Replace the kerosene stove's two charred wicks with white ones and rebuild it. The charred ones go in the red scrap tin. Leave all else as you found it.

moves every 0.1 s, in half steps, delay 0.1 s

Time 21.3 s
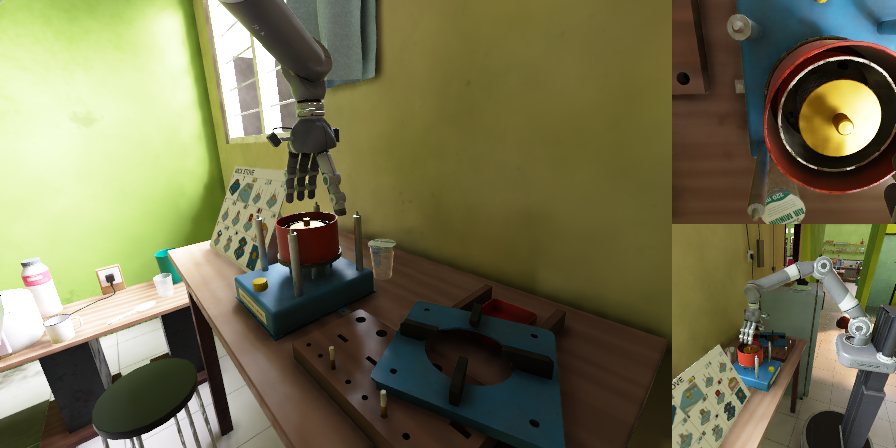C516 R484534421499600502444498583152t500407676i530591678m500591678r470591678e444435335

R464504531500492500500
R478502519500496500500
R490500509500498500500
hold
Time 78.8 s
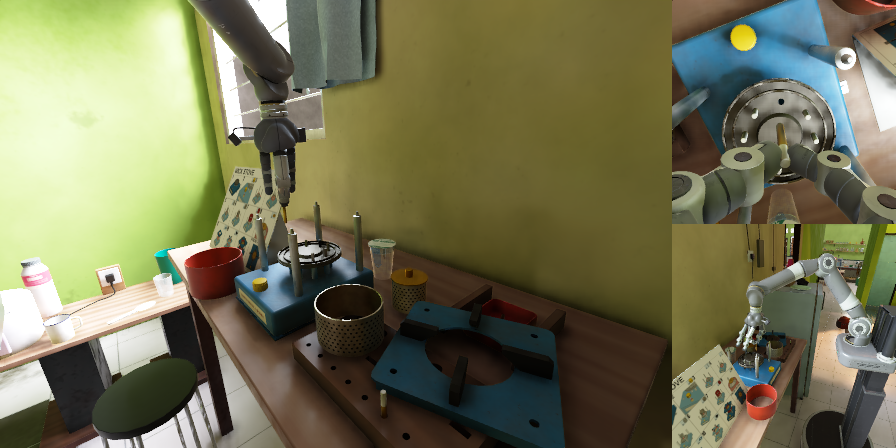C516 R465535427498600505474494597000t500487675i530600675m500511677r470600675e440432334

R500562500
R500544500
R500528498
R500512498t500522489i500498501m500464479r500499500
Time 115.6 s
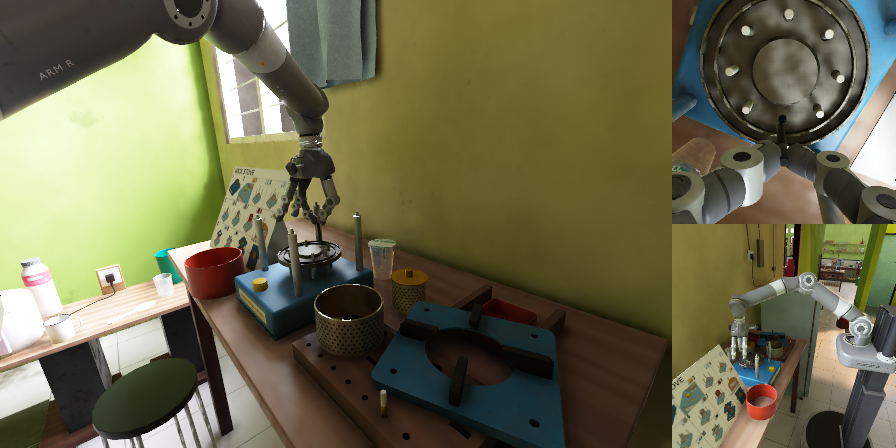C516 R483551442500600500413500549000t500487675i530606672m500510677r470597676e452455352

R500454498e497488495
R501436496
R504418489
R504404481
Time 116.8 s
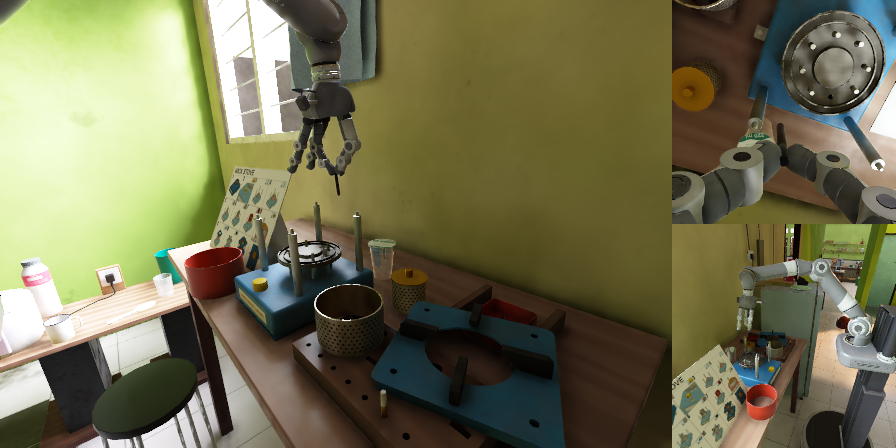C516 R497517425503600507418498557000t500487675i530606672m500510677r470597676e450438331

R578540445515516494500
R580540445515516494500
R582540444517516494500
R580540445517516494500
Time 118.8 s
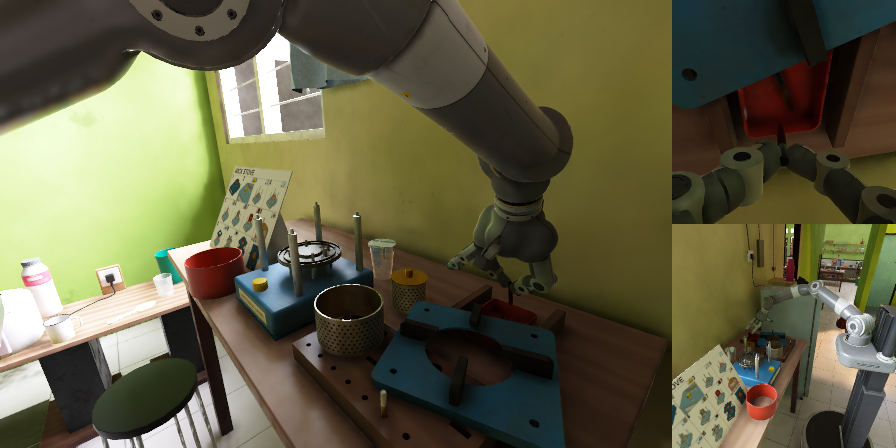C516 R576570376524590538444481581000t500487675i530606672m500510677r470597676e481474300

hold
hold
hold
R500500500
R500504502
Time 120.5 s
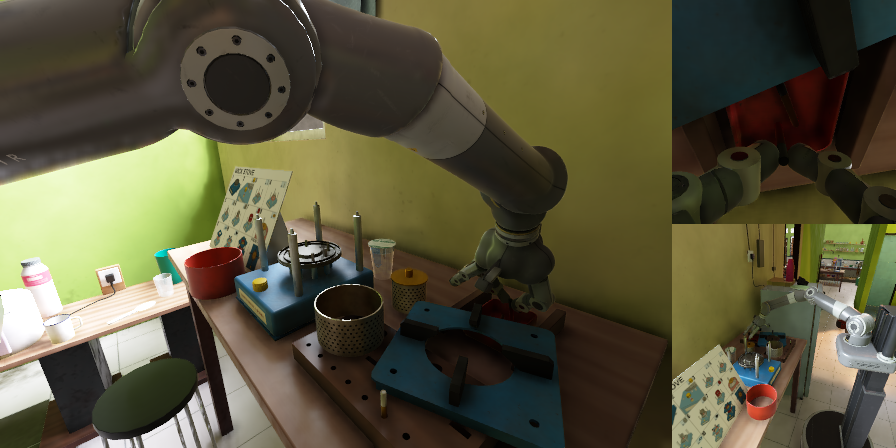C516 R579582381524589538444481581005t500484675i530605672m500512678r470597676e484485306

Rt500495500i500506496m500505500r500508496
Rt500495500i500511492m500505500r500516491
Rt500497500i500509493r500520487
Ri500510493r500516488
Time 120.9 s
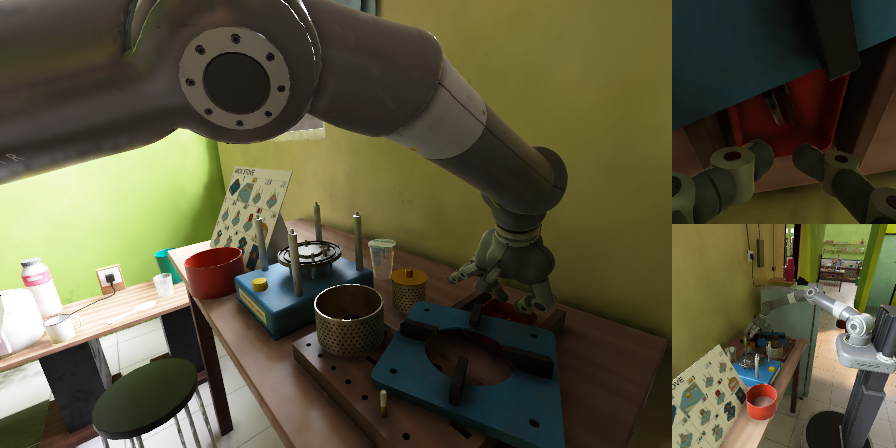C516 R579582381524589538444481581014t500480675i530613667m500517678r470608670e484485306

Ri500510492r500510492
Rr500508493
Rr500508493
Ri500502498r500508493
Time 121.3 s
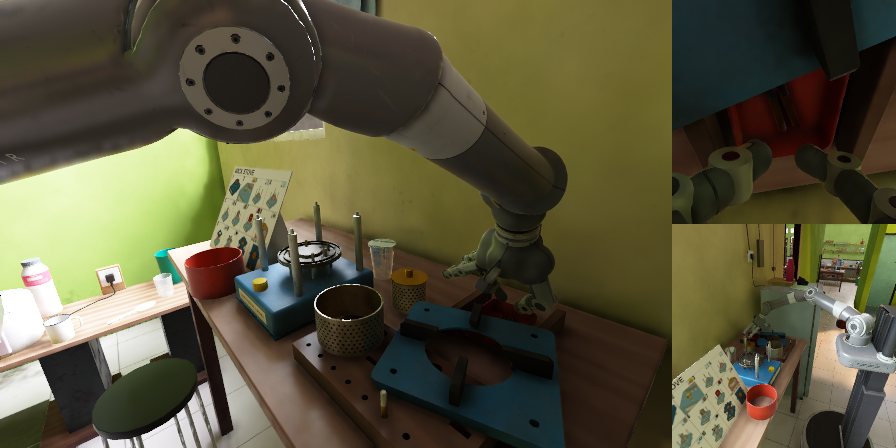C516 R579582381524589538444481581016t500479675i530623659m500518678r470618663e484485306

Rr500503497
Ri500501499r500505496
R498496498
R497488495
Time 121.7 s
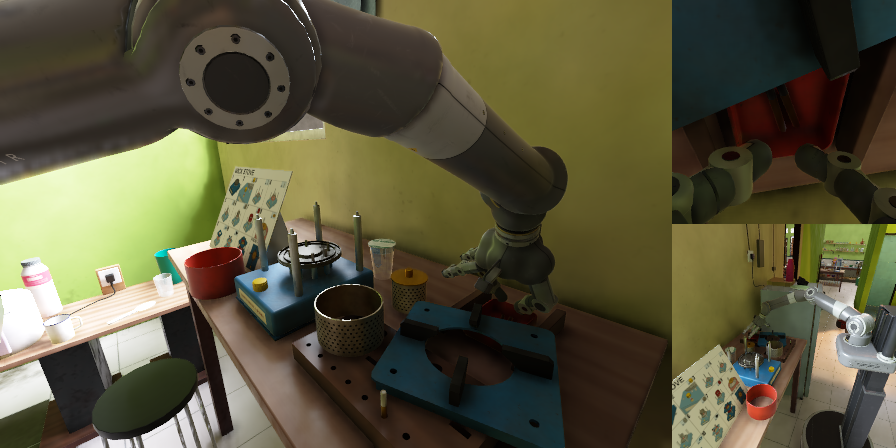C516 R579582381524589538444481581016t500479675i530624657m500518678r470622659e484485306

R493472485
R486456475498498500500r500501499
R474450459496494501500
R461452439493490504500
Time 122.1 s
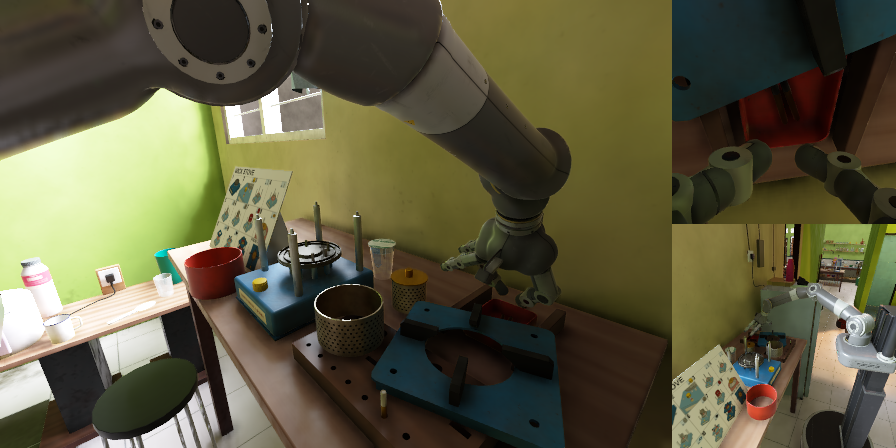C516 R576575376524590537443482580016t500479675i530625657m500518678r470624657e483478302

R448462434487486505500
R437476439483482506500
R426486445481478508500
R421488444481478508500e472450467
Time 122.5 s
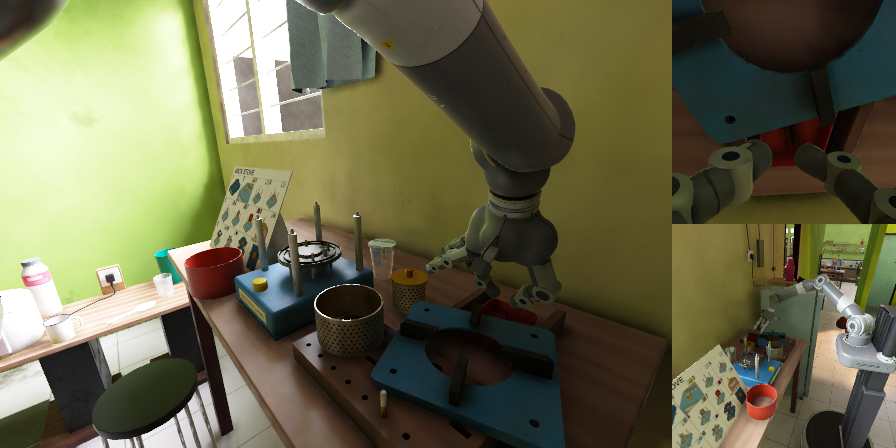C516 R564568362518594530435488575016t500479675i530625657m500518678r470625657e477464293

R419490441483480508500
R418490439483480506500
R417490441481480506500
R417492443481480508500
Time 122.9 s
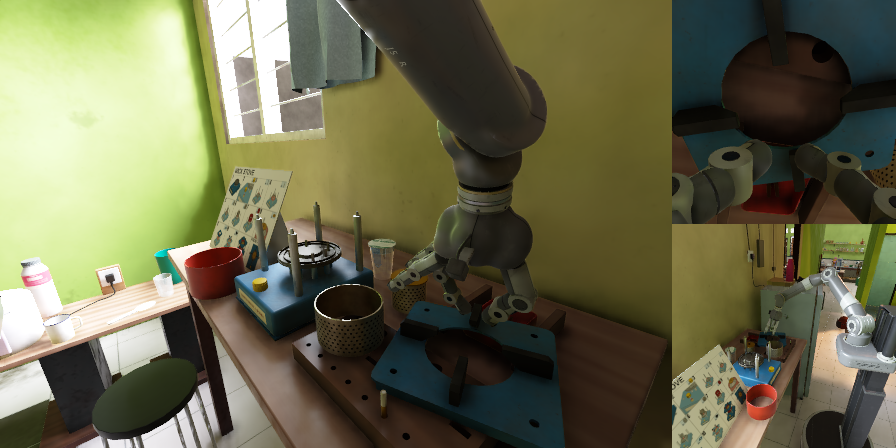C516 R546565349510597520424495565016t500479675i530625657m500518678r470625657e470452286

R419492441481480508500
R419490441481480508500
R418492445481480508500
R421498450481480506500
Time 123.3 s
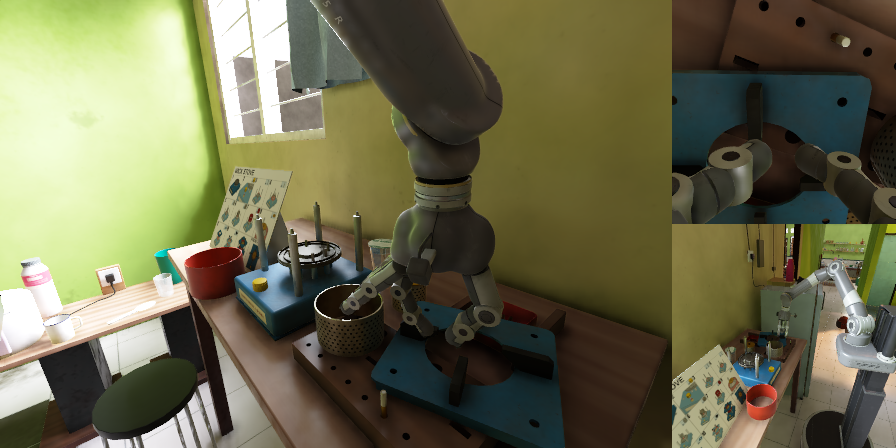C516 R528564336503600508415499553016t500479675i530625657m500518678r470625657e461441283

R431510467487486505500
R440526489493494504500
R455534502
R473526508
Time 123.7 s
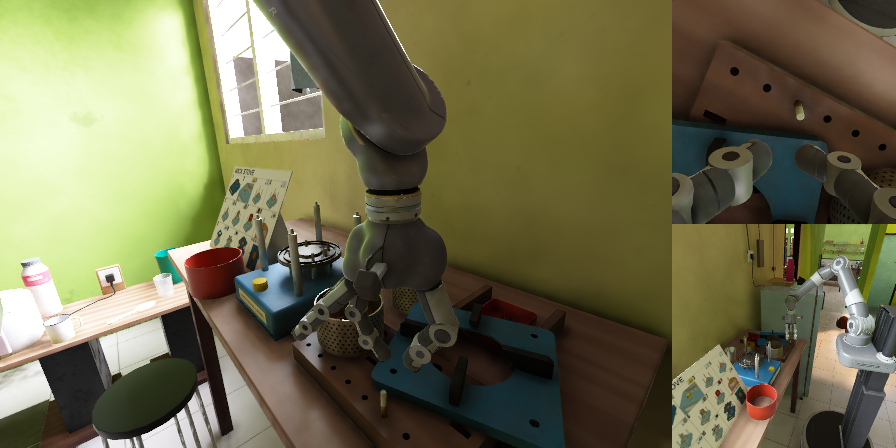C516 R513567330501600500411501546016t500479675i530625657m500518678r470625657e454434283

R485514506500500502500
R494504501
hold
hold
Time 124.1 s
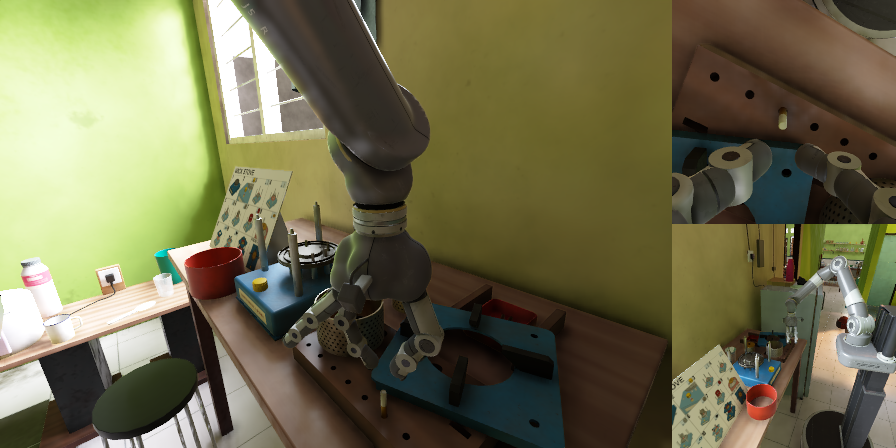C516 R511570331500600500411500546016t500479675i530625657m500518678r470625657e454434284

hold
R498506498
R497514495e508508492
R496524491
R497534488
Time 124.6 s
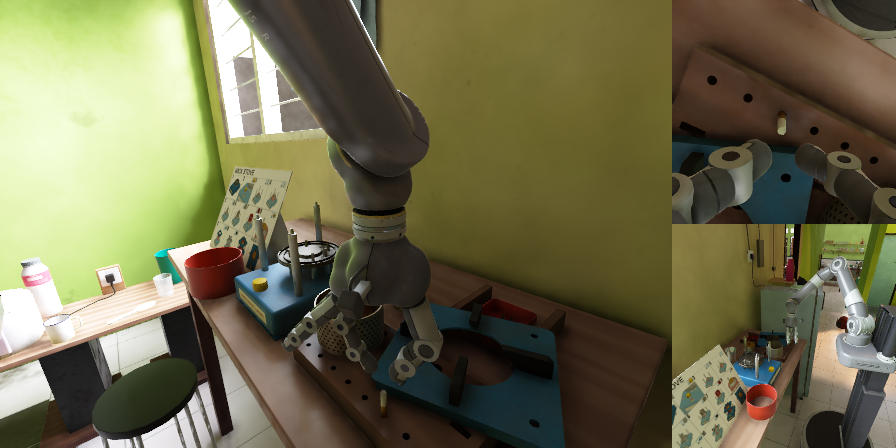C516 R510572330500600500411500546016t500479675i530625657m500518678r470625657e455435283

R497536495
R498534498
R500526498
R502516500
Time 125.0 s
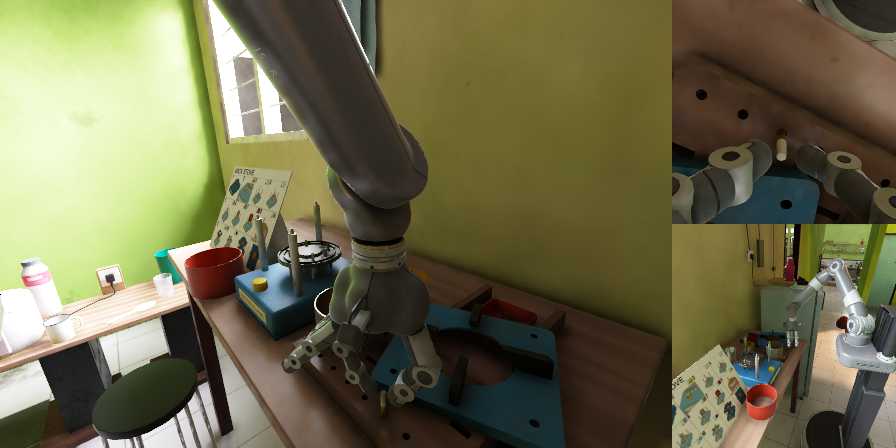C516 R510580329500600500411500546016t500479675i530625657m500518678r470625657e459439283

R500508500
hold
hold
Rt500503500m500496500
Rt500504500m500495500
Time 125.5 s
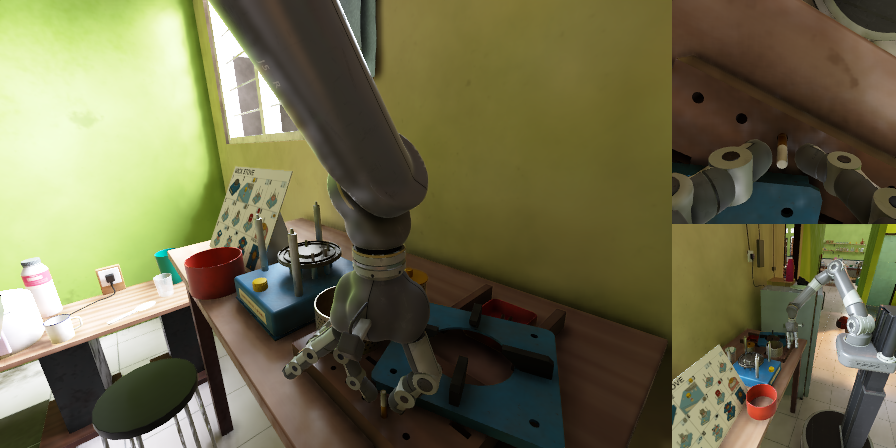C516 R510581329500600500411500546016t500479675i530625657m500518678r470625657e460440284

Rm500495500
Rt500504501m500495500
Rt500504501m500495500
Rt500504500m500495500
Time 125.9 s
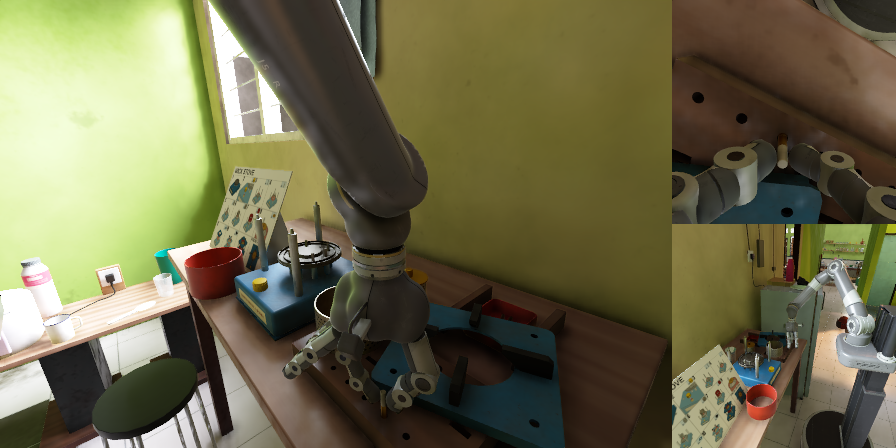C516 R510581329500600500411500546007t500483676i530625657m500513678r470625657e460440284

Rt500505498i500499501m500492497r500499501
Rt500515492i500495504m500476487r500495505
Rt500525486i500493506m500462475r500493506
Rt500528484i500493506m500459472r500493506
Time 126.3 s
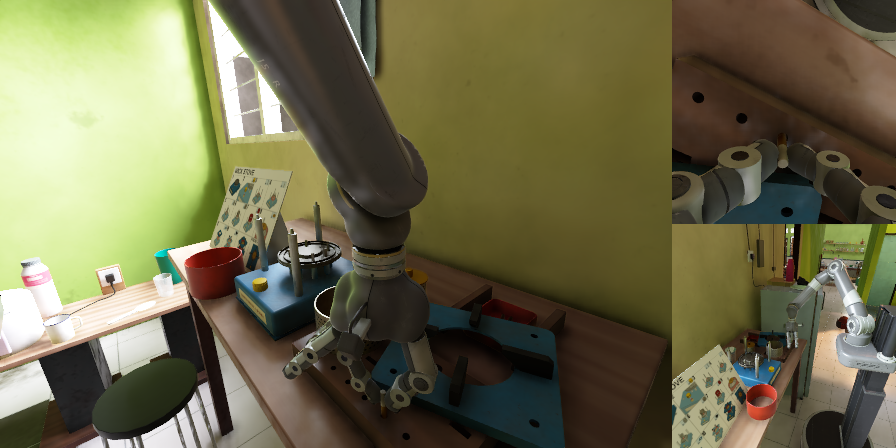C516 R510581329500600500411500546002t500485676i530624658m500511678r470624658e460440284

Ri500492506m500459473r500490507
Ri500492506r500493505
Ri500492506r500495504
Rt500522489i500492505m500465479r500498501
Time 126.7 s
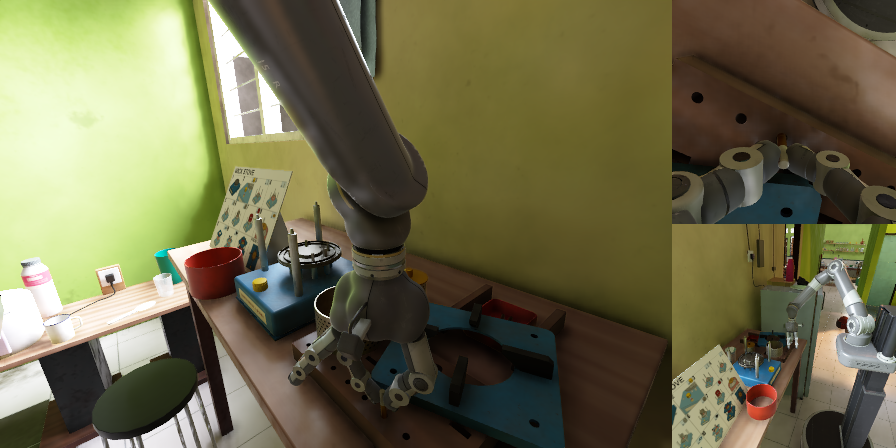C516 R510581329500600500411500546000t500486675i530614666m500510677r470609669e460440284

Rt500517492i500492505m500472485r500498501
Rt500512495i500492505m500480490
R500492500i500492505r500496502
R500484500t500512495i500494503
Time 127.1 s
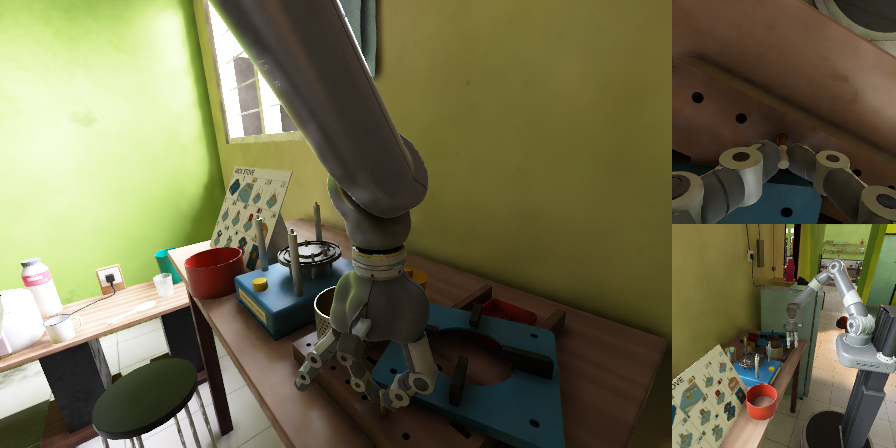C516 R510581329500600500411500546001t500486675i530605672m500510678r470606671e460440283

R500470500i500498501r500497502
R500458500i500499500r500497502
R499448506i500498500r500497501
R495444515i500498501r500500499
